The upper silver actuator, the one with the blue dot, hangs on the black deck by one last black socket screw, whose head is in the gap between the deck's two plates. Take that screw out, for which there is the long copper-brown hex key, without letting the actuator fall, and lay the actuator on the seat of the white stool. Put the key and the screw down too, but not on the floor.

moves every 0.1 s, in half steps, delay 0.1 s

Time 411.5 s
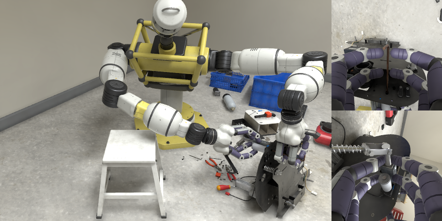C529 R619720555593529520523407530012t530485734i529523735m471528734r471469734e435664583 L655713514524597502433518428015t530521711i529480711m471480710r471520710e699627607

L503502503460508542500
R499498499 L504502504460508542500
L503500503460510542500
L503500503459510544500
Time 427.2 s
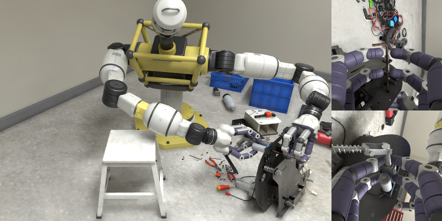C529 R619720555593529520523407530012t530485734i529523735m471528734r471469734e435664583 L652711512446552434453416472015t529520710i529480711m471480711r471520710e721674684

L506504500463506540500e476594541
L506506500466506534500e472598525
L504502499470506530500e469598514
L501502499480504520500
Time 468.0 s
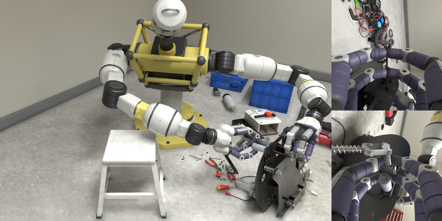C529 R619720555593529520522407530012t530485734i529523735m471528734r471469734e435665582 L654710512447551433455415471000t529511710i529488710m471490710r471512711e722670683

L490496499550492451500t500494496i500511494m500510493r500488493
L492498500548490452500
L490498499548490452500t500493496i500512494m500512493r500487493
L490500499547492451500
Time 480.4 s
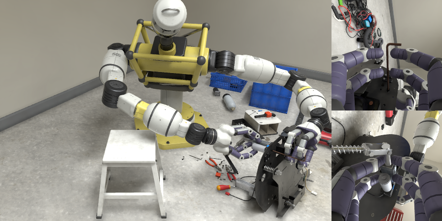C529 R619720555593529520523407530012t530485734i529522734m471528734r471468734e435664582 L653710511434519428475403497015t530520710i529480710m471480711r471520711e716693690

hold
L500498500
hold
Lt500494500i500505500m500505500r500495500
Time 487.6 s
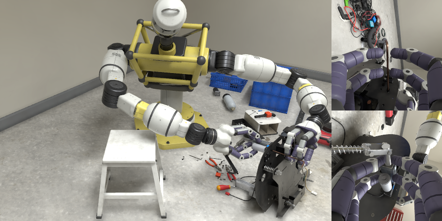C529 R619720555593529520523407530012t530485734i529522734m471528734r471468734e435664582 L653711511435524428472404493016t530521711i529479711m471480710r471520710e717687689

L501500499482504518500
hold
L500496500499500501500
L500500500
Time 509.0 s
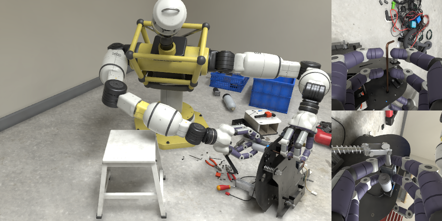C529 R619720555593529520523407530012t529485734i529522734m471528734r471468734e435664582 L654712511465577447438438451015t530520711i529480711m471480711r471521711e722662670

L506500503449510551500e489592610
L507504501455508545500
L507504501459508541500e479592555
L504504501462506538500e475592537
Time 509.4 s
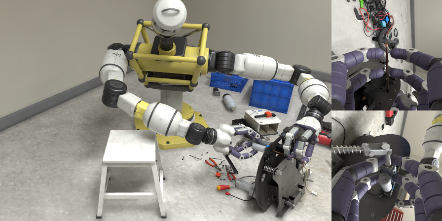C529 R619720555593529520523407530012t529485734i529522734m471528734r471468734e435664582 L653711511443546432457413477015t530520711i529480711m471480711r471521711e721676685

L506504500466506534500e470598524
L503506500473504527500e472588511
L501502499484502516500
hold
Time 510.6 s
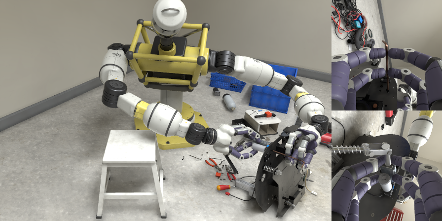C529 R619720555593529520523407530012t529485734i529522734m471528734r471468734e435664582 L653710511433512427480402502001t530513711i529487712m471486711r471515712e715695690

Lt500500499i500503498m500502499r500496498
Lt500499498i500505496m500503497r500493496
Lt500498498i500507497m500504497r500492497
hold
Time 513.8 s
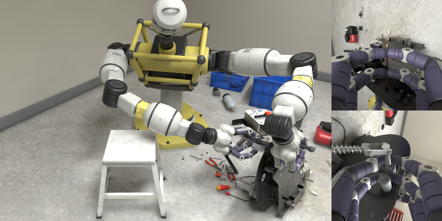C529 R619720555593529520523407530012t529485734i529522734m471528734r471468734e435664583 L656710514552576539454563437000t530512711i529490711m471490710r471512710e672622580

Lt500485490i500524484m500523486r500476485
L500502506t500485489i500525483m500523485r500475484
Lt500488492i500519488m500518489r500480489
L499504504501502499500t500496498i500507497m500507497r500493497
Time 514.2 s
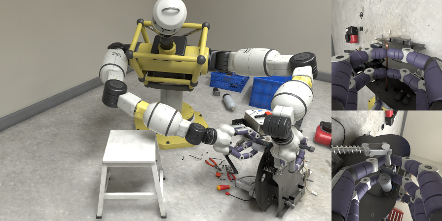C529 R619720555593529520523407530012t529485734i529522734m471528734r471468734e435664583 L656710514553576539455564438000t530512711i529490711m471490710r471512710e672622579

L499502504504502496500t500501500i500499500m500499500r500501500e487490493
Lt500503500i500497500m500497500r500503500e489490494
Lt500505500i500494500m500495500r500505500
L501498501499502499500t500508499i500490499m500491500r500507500
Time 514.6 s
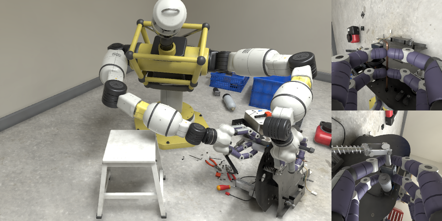C529 R619720555593529520522407530012t529485734i529522734m471528734r471468734e435664582 L656711514554574540456566439000t530514711i529488711m471488710r471514710e670621578

hold
L500502500t500503500i500496500
Li500499500
hold
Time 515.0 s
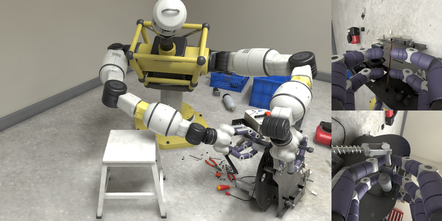C529 R619720555593529520523407530012t529485734i529522734m471528734r471468734e435664582 L656710514555574540455565439015t530521710i529480711m471480710r471520710e670620579

L499502501
hold
hold
hold
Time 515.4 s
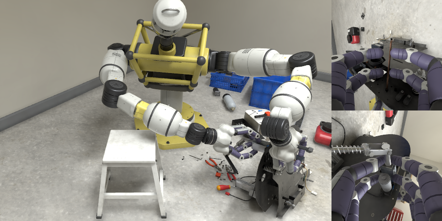C529 R619720555593529520523407530012t529485734i529522734m471528734r471468734e435664582 L656711515555574539455566439015t530520711i529480711m471480710r471520710e670620579

L503500497494498514500t500503500i500497500m500497500r500503500
L506500497487498530500
L511500500477496545500
Rm499468488r499538484 L511502503470496555500
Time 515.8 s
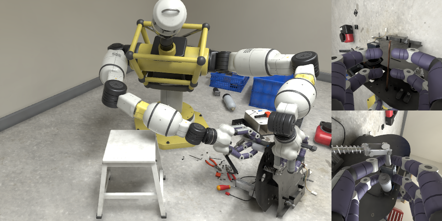C529 R619720555593529520523407530012t529485734i529522734m471528734r471468734e435664582 L656711514541585534446553434020t530523711i529477711m471477710r471523710e680622586

L514502506465496555500
L513500507462496549500e612536626
L513500507460498545500e600540629
L510502507459498541500e592554632
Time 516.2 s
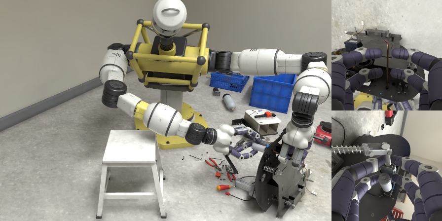C529 R619720555593529520523407530012t529485734i529522734m471528734r471468734e435664582 L657712514510599511436514425021t530523711i529477711m471477710r471523710e701628610

L508506508458498540500
L507506510458498540500
L507508510456500541500
L504512507456500541500
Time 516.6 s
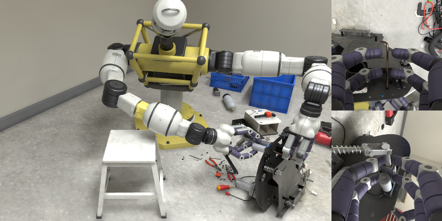C529 R619720555593529520523407530012t529485734i529522734m471528734r471468734e435664582 L657713514488598485437481425021t530523711i529477711m471477710r471523710e713640630

L504514504455500542500
L501512501452502545500e530584651
L501510501448506549500e517584650
L500506500448506547500
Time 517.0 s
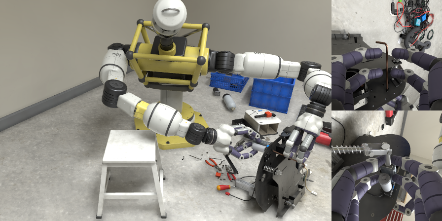C529 R619720555593529520523407530012t529485734i529522734m471528734r471468734e435664582 L655715513458578454448438441021t530523711i529477711m471477710r471523710e722661665

L501504499452504545500
L501504499460502537500e494554579
L504504499470502530500e496532555
L503502500483500517500
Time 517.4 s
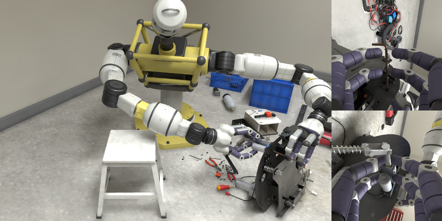C529 R619720555593529520523407530012t529485734i529522734m471528734r471468734e435664582 L654714512440550438466413463021t530524711i529477711m471477710r471523710e722671681

Lm500499501
hold
hold
Lt500494500i500505500m500505500r500495500
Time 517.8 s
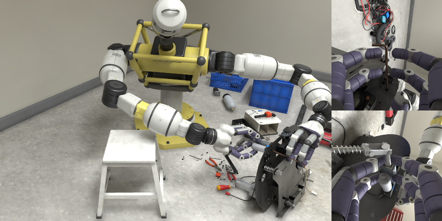C529 R619720555593529520523407530012t529485734i529522734m471528734r471468734e435664582 L655714512439546436469411466021t530524711i529477711m471476711r471523710e721672682

Lt500495500
Lt500495500i500505500m500506500r500495500
Lt500496500i500505500m500505500r500495500
Li500505500m500505500r500495500
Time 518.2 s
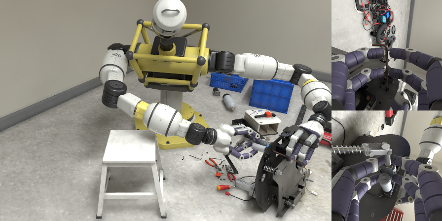C529 R619720555593529520523407530012t529485734i529522734m471528734r471468734e435664582 L655714512439547436469411466009t530517711i529483711m471483711r471517711e721672682

Lt500496500i500505500m500506500r500495500
Lt500496500i500505500m500506500r500495500
Lt500496500i500500499m500505500r500500499
Lt500497497i500507496m500506496r500493496
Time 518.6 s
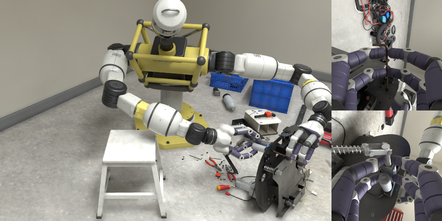C529 R619720555593529520523407530012t529485734i529522734m471528734r471468734e435664582 L655714512439547436469411466002t530513712i529486712m471488712r471514711e721672682

Lt500492493i500517490m500515490r500484490
Lt500486489i500525484m500523483r500476485
Li500521487r500476485
Lt500487492
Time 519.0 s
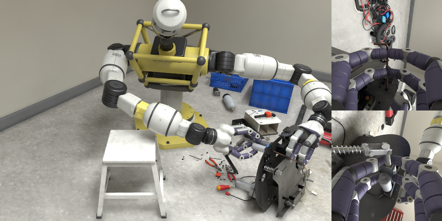C529 R619720555593529520523407530012t529485734i529522734m471528734r471468734e435664582 L654714512439547436469411466000t530511709i529490709m471491709r471512709e721672682

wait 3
L503500500
L504500499
hold
hold
L501498499503502494500
L500494500507502487500
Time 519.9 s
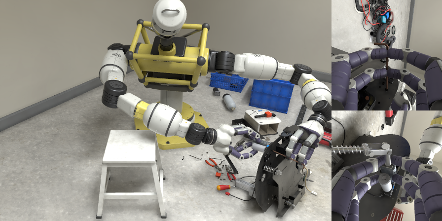C529 R619720555593529520523407530012t529485734i529522734m471528734r471468734e435664582 L654714512439547436468412465000t530511709i529490709m471490709r471512710e722671682

L499490501514502477500
L497492500521500470500
L496490499530500462500
L496490499537500458500
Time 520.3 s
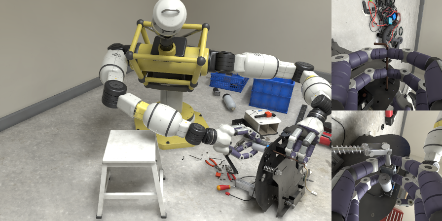C529 R619720555593529520522407530012t529485734i529522734m471528734r471468734e435664582 L655713512449563441455422456000t530511709i529490709m471490709r471512709e723663674

L496492496541500453500
L494494494545498452500
L494496494548498452500
L496498493547498453500e459436337
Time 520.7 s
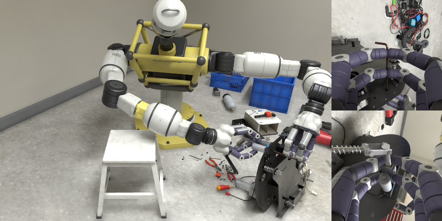C529 R619720555593529520522407530012t529485734i529522734m471528734r471468734e435664582 L655712512469586459439449440000t530511709i529490709m471490710r471512710e721654657

L496498493544498456500e454434349
L497496494537498460500
L497500497528498469500
L499500499520498477500
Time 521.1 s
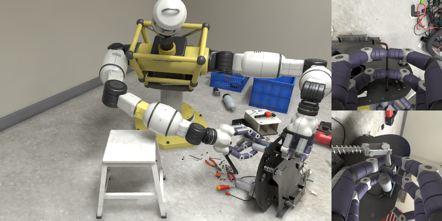C529 R619720555593529520523407530012t529485734i529522734m471528734r471468734e435664582 L656712512495599485431486429000t530511709i529490709m471490710r471512710e713643629

L500500500511500486500
hold
hold
hold
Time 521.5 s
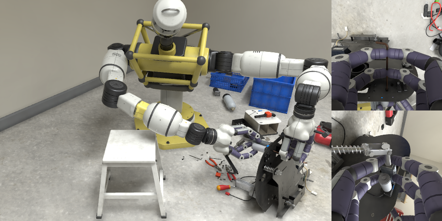C529 R619720555593529520523407530012t529485734i529522734m471528734r471468734e435664582 L656712512505600495431500427000t530511709i529490709m471490710r471512710e708639619

L499500499508500492500
L499500496517500483500
L497502494523500477500
L500502494523498475500
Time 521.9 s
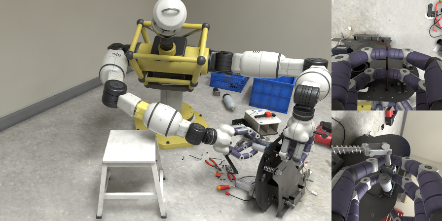C529 R619720555593529520523407530012t529485734i529522734m471528734r471468734e435664582 L656712512512599503432510427000t530511709i529490709m471490710r471512710e703636610

L500500494524498476500
L500500494524500479500
L500504494521500487500e455484446
L503510494517500494500
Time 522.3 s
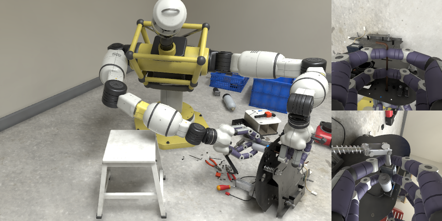C529 R619720555593529520523407530012t529485734i529522734m471528734r471468734e435664582 L657712512526595519436532430000t530511709i529490709m471490710r471512710e693633597

L506510494513500501500
L506510494508500506500
hold
hold
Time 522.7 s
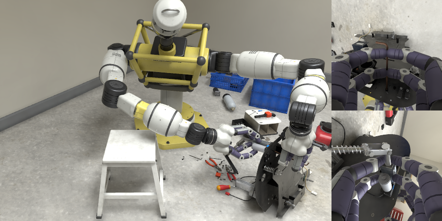C529 R619720555593529520523407530012t529485734i529522734m471528734r471468734e435664582 L658714512525593527436537433000t530511709i529490709m471490710r471512710e690633594

hold
hold
hold
hold
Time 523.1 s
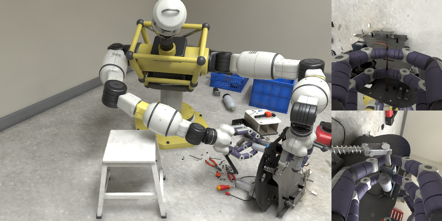C529 R619720555593529520523407530012t529485734i529522734m471528734r471468734e435664582 L658714511524593527435536433000t530511709i529490709m471490710r471512710e690633594

Lt500488492m500522485r500476484
L503498500
L503498500501500501500
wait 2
R497500500 L499490501497500503500
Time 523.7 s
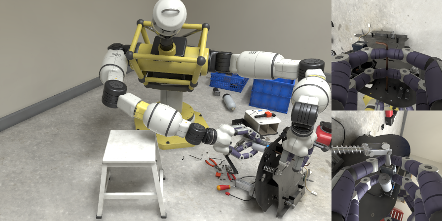C529 R619720555593529520523407530012t529485734i529522734m471528734r471468734e435664582 L658714511524593528435536433000t530511709i529490709m471490710r471512710e690633594

R496498501 L499476501496500507500
R494498503 L500458503493500516500
R497488506 L499448504491498523500
R494492508 L499440507491496528500
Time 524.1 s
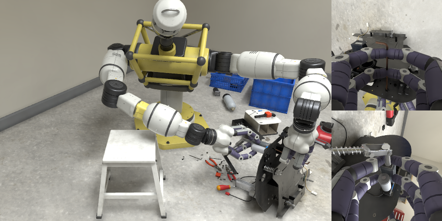C529 R618720555593530521524407530012t530485734i529522734m471526734r471467734e435663582 L658709512517595524433529432000t530511709i529490709m471490710r471512710e694632599

R493498507 L497440508493496533500e532494544
R492498506 L497438508496496535500
R493494504 L496436507496496535500
R496496504 L497448506497496531500
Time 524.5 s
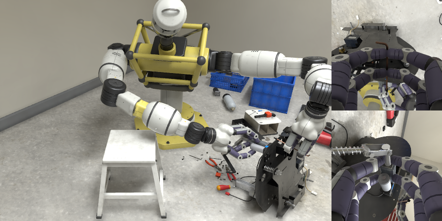C529 R617720557593531521524408530012t530485734i529522734m471526734r471467734e433662582 L656696513495598519430510429000t530511709i529490709m471490710r471512710e700632607

L497464506500496523500
L499480504
L499494501501498504500
hold
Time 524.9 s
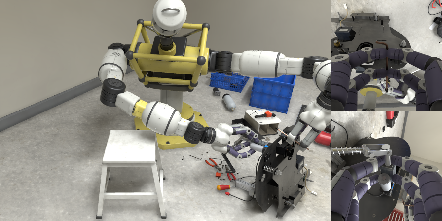C529 R616720557593531521524408530012t530485734i529522734m471526734r471467734e433662582 L655689514481597518431500428000t530511709i529490709m471490710r471512710e702633610

L500500500
hold
hold
hold
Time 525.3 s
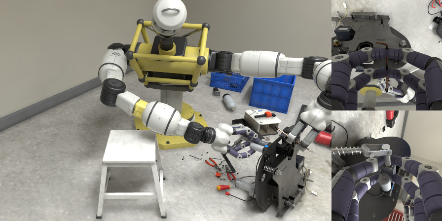C529 R616720557593531521524408530012t530485734i529522734m471526734r471467734e433662582 L655689514481597518431500427000t530511709i529490709m471490710r471512710e702633610

R492492506
R483484514
R472466523497500500500
R466450528496496501500
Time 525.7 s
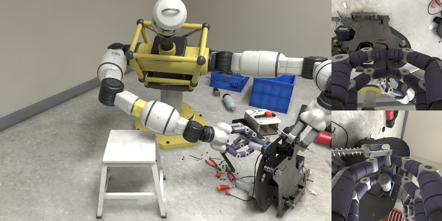C529 R613718560593531521524408530012t530485734i529522734m471526734r471467734e429659581 L655690514481596518431500427000t530511709i529490709m471490710r471512710e702633610

R459426530496494501500
R455414528496490504500
R449406517494486506500
R446408506492482506500
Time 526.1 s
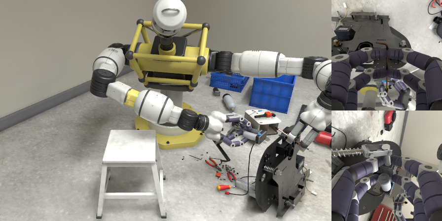C529 R605703565591534524525409533012t530485734i529522734m471526734r471467734e420643581 L655689514481596518431500427000t530511709i529490709m471490710r471512710e702633610

R441410494490478507500
R435410489489476508500
R429420486489476508500 L500498500
R418432489489478508500
